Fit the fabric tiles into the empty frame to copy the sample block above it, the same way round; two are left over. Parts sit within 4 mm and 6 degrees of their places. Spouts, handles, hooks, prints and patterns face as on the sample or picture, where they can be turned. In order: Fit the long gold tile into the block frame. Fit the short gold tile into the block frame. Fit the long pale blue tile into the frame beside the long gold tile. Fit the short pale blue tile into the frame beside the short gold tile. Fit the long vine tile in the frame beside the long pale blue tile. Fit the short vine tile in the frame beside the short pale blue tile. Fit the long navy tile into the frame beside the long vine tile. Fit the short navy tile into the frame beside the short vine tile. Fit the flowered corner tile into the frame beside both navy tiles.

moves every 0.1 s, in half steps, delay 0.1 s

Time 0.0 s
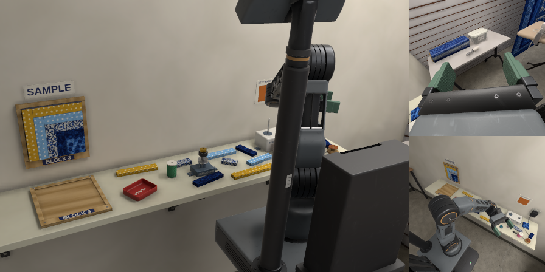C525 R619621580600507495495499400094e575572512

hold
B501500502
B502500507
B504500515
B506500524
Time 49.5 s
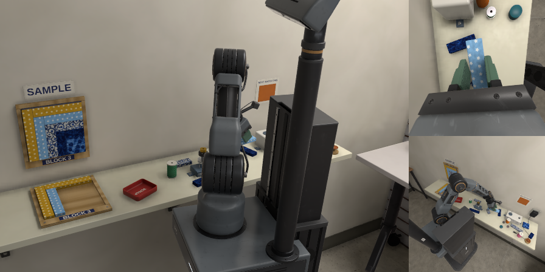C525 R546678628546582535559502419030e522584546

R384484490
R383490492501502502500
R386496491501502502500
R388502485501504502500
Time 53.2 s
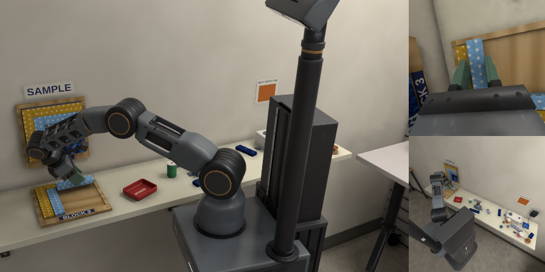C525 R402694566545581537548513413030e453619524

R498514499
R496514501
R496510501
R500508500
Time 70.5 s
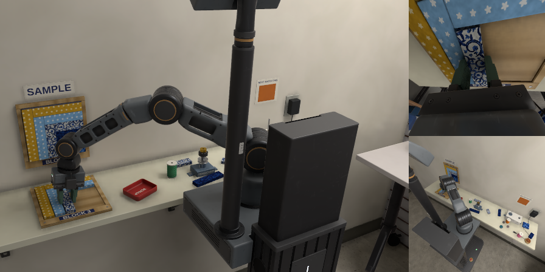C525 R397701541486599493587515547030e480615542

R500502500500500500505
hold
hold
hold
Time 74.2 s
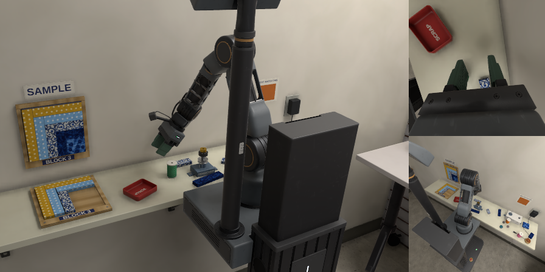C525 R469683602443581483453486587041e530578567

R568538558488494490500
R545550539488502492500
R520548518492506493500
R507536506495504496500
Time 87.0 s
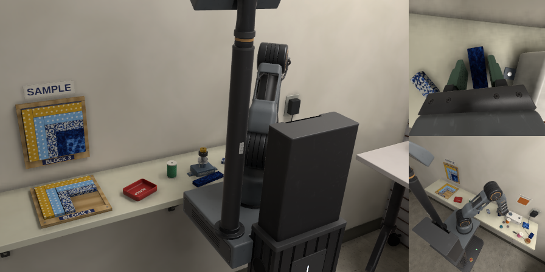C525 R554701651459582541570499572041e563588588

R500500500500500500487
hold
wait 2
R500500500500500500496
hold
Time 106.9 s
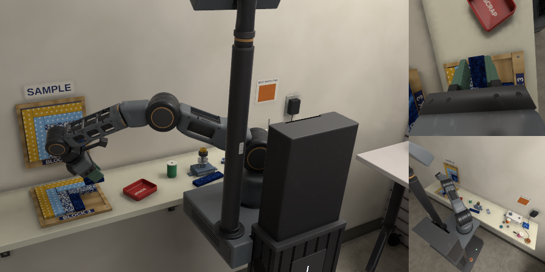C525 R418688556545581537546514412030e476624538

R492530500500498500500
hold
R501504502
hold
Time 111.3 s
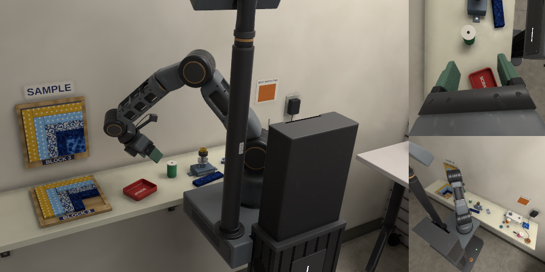C525 R471676582558576529562481424073e505586551

R605480548488502498500
R603480548489506501500
R604480550491508503500
R606480551492510506500
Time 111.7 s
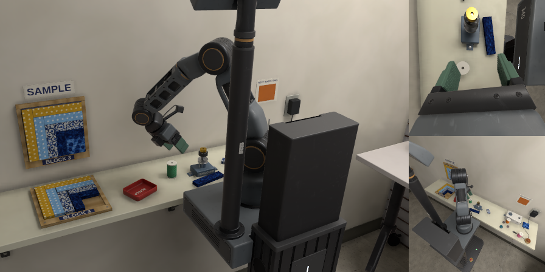C525 R493672591558579521560475424073e521578554

R604482550495514509500
R604482550497516511500
R601482552498518512500
R603482552501520511500
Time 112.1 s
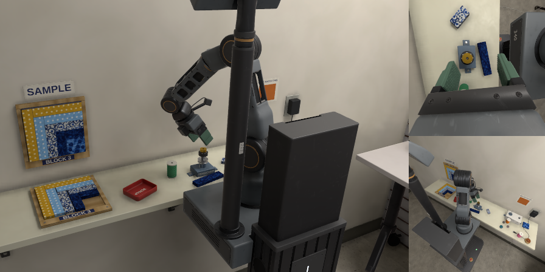C525 R512669600554583513555477420073e533574553

R603482554503522511500
R602482556507522512500
R600482555509522511500
R602482556510522509500
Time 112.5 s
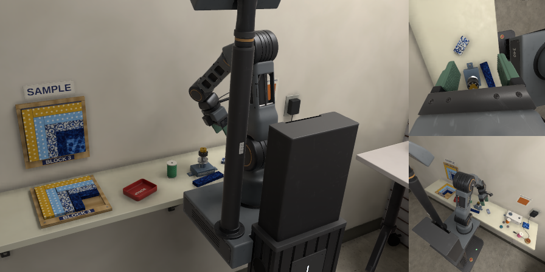C525 R536665612548588507542485411073e545571549

R602482558510522509500
R602482562510520507500
R599484565511516503500
R598488571510512501500
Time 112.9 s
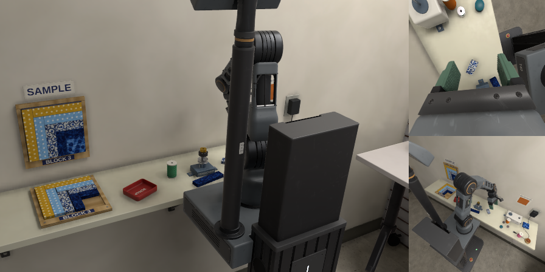C525 R555662622544590506531492405073e548571549

R596492577510508501500
R590500583508504500500
R585510586506500500500
R584520590505498497500
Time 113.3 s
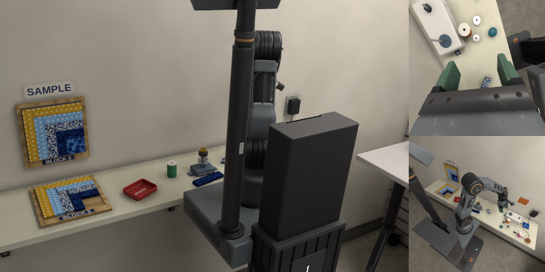C525 R574662637543590509527497404073e550573558

R586524589505496497500
R585526584506494495500
R586528582507492496500
R588530583507490496500
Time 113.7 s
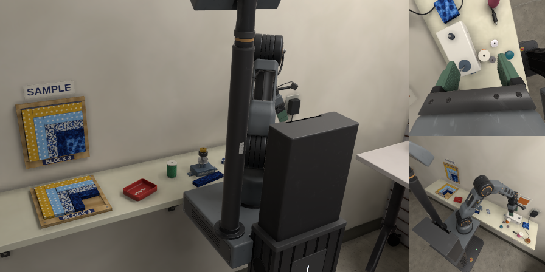C525 R594667656544588514530500405073e557581578

R588530583508490494500
R590532583509488492500
R588534581509488492500
R586538580509486490500
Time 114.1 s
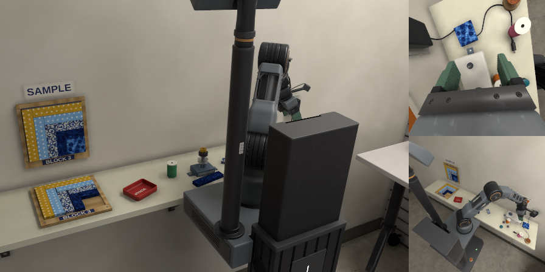C525 R609673670546586521537502407073e563588587

R585542580509486490500
R580554574507484490500
R570566565505484491500
R542572540500484494500
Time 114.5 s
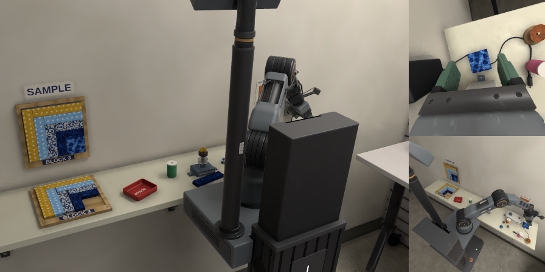C525 R628684686549582530548503412073e575606601

R516568517497486497500
R501550504497490497500
R499530502497494497500
R499512502498496499500
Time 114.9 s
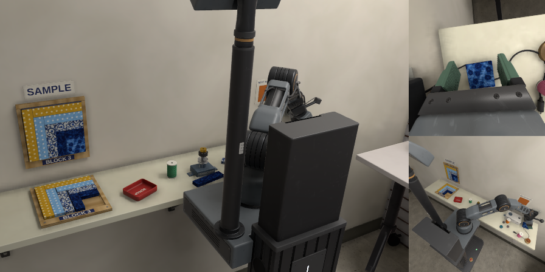C525 R630695688549582531554500416073e577613605

R500504500
hold
hold
R500504500
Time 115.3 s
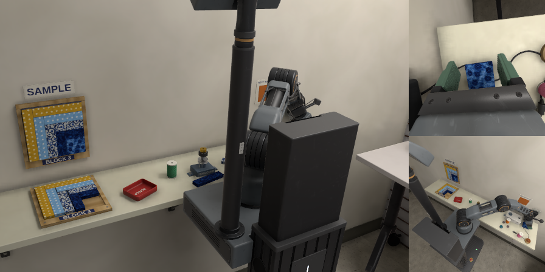C525 R630695688548582531555500417073e577614605

R500510500
R500516500
R500518500502502501500
R500516500
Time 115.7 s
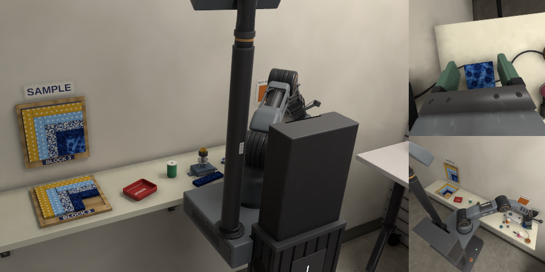C525 R630698689548582532555500416073e577615606

R501514498500500500500
R500510500
R500506500
hold
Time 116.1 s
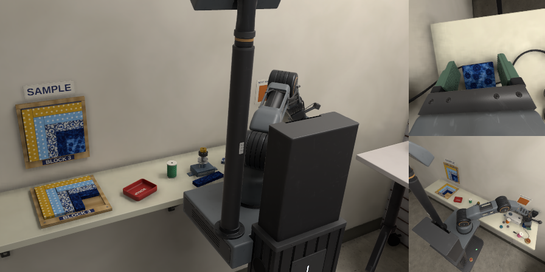C525 R630700688548582532555500416073e577617606

hold
R500500500500500500487
hold
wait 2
R500500500500500500496
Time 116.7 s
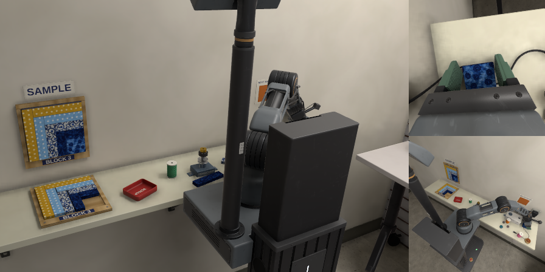C525 R630700688548582532555500416062e577617606

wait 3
R500486500500500500506
R500468500
R501442498500506500500
R497424497500512500500
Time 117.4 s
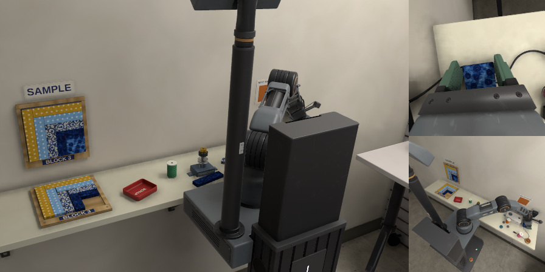C525 R630697689548582532555500416062e577615606

R483410487500516500500
R466406473498518499500
R444416458498520501500
R428432447498520501500
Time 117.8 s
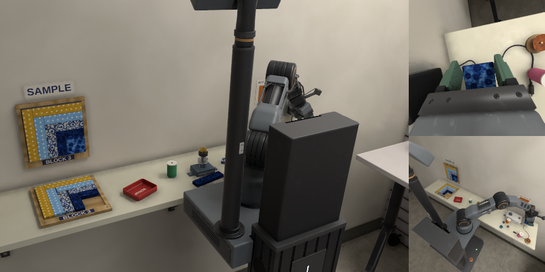C525 R625678684552582525544500410062e571601599

R418448440498520501500
R415454435498520499500
R413460434498520499500
R411462434498520501500
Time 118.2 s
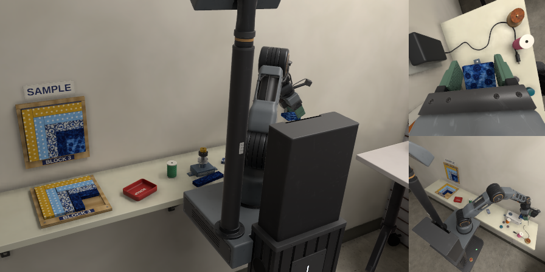C525 R609667672555582518531500405062e561588589

R412464432498520501500
R412466432498520501500
R410470431498520501500
R408474432498520501500
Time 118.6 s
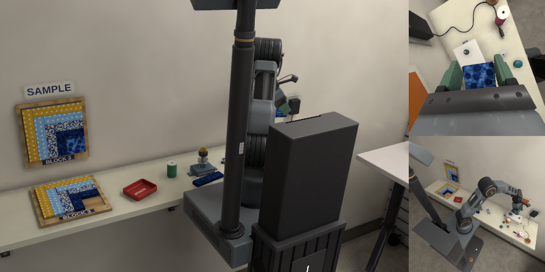C525 R593660660556582511520499402062e555582580

R408480432498520499500
R408486430498520499500
R407496428498522501500
R407506428498522501500
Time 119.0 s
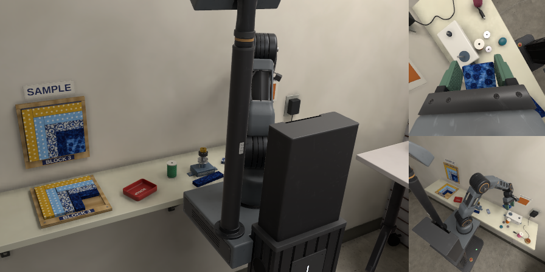C525 R571656644557582501504499400062e547576568

R406512430498520501500
R406516430498520501500
R406516430498520501500
R406518430498520501500
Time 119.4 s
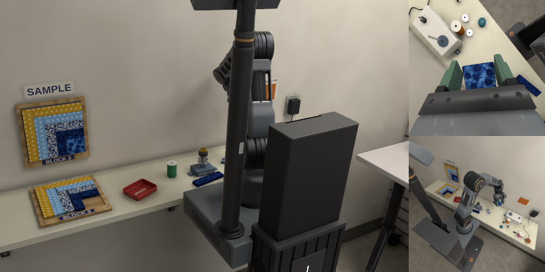C525 R552658630555583492490498401062e543575563

R406518430498520501500
R406518430498520501500
R406518430498520499500
R406520430498520499500
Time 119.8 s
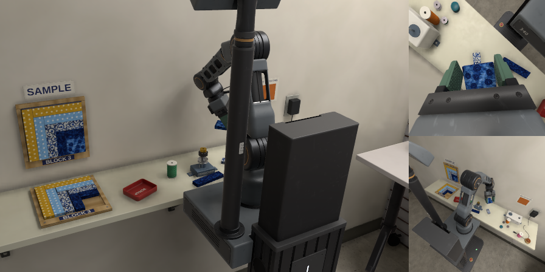C525 R532661616553583484476497403062e538575562

R406520430499520502500
R406520430499520502500
R406520430498520501500
R406520432498520501500
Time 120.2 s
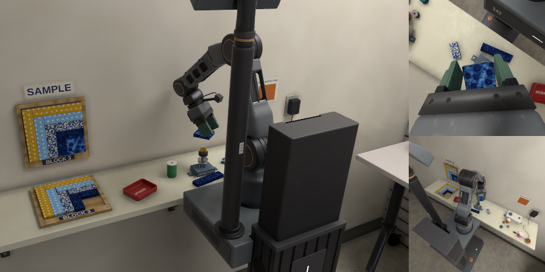C525 R513665602551583477463497407062e531576561

R406520432498522501500
R406520430499522502500
R406520430499520502500
R406520430498520501500
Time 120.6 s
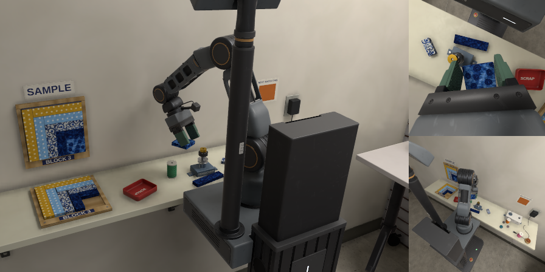C525 R493669588546583469450496414062e522579561

R406522432498520501500
R406522432498520501500
R406522430500520500500
R406522430500520500500
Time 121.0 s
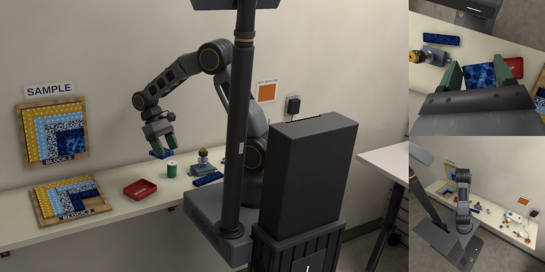C525 R476673576542583463440494420062e515582560

R406524432499522502500
R404524431498522501500
R404524431498520501500
R406524432499520502500
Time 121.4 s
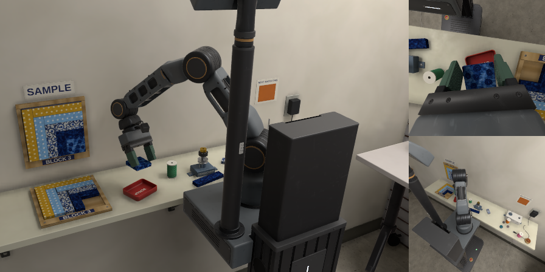C525 R454677560535583456428494431062e501591557

R406526430499520502500
R408528430499520502500
R408532432499522502500
R411536435499520502500
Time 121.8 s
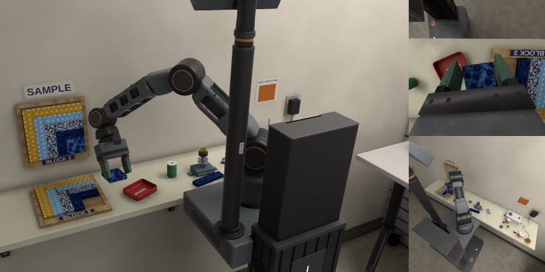C525 R435682546529583452419493441062e490600553

R433542453498518501500
R459548471498514501500
R483540488499510502500
R495528496
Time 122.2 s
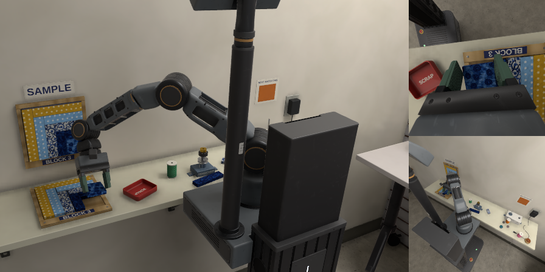C525 R423691538523582448413492451062e484609551

R498512499500504500500
R500504500500502500500
hold
hold
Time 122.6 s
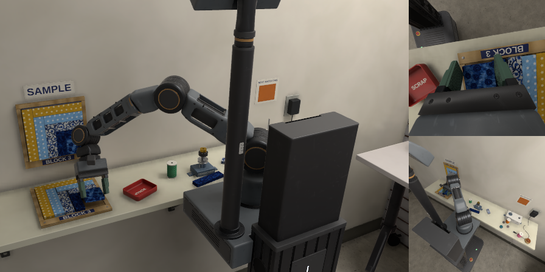C525 R422693538521582447412492453062e483610551

R502508501
R502514499501500498500
R502516499
R500514500
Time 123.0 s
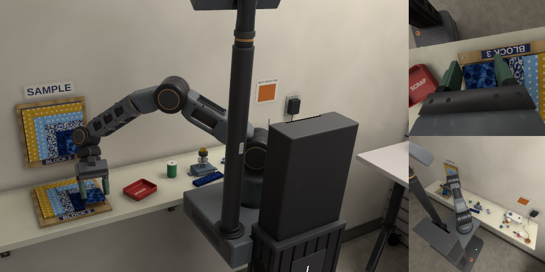C525 R423695538521582448412493452062e483610551

R499514502
R498514501
R498512499
R500508500
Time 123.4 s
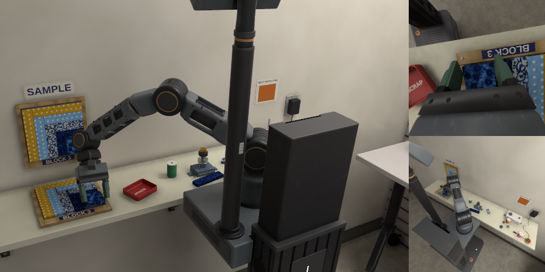C525 R422698538522582448412493452062e482613551

R500504500
R502502501500500500510
R502500501500500500505
hold
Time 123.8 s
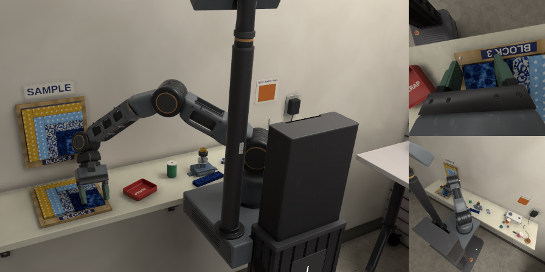C525 R422699537522582448412493452062e482613551

hold
R500500500
R499500498
R497500497
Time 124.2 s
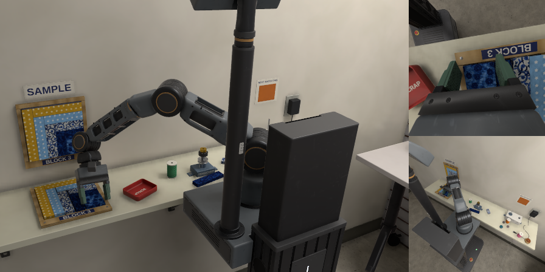C525 R423699538522582448412493452067e482613551

hold
R498500499
hold
hold
R502488501
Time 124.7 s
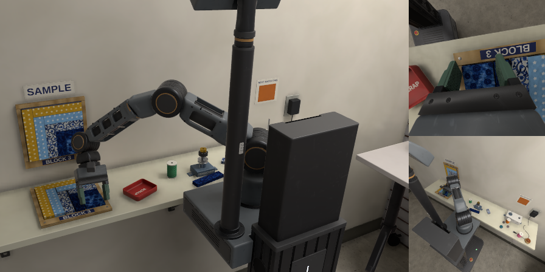C525 R422699537522582448412493452067e482613551

R506474502500500500527
R512456502501500498500
R525444499
R546436499499502496500
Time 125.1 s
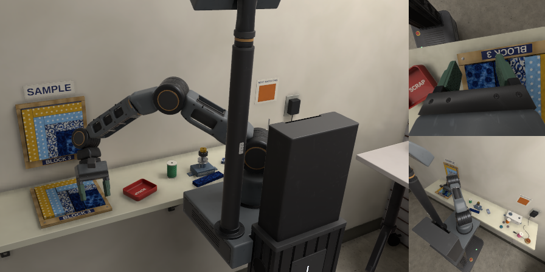C525 R424692537522582448412493452067e485607551

R566434501499504496500
R579436503499504496500
R581444501499502496500
R573464501499502496500
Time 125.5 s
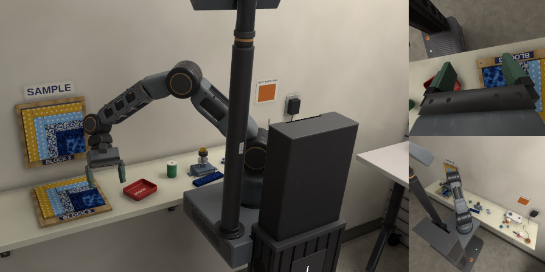C525 R438679537523582447411495455094e498592550

R560486501499502496500
R542498500499502496500
R525500501
hold
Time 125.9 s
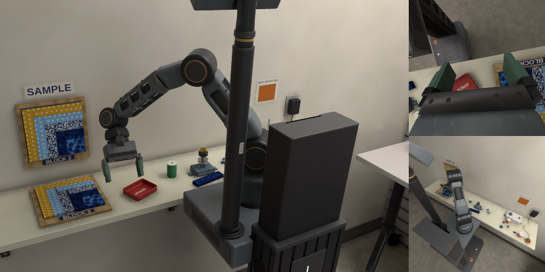C525 R449676537524581446410497456094e504587549

R504500501
hold
hold
hold
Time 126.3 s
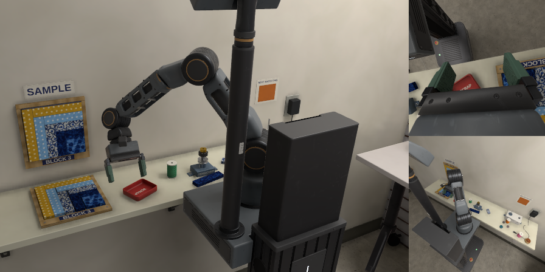C525 R450676537524581446410498456094e504587550

hold
hold
hold
hold
